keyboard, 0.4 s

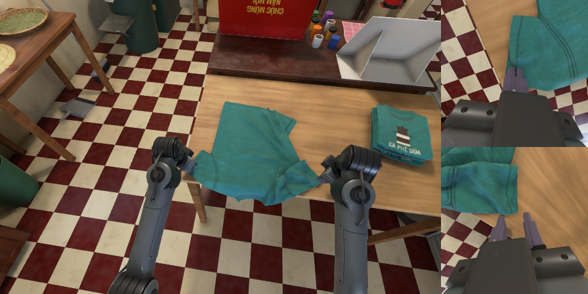R 354 647 295, 10 96 27, 70 -26 67, 33. L -116 707 354, 16 97 21, 80 0 -60, 2. Base. Head 8 58. Camera 1506, 0 85 53, 100 0 0

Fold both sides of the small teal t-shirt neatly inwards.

R> a15 r16 w17 i4 e10 j5 L> x2
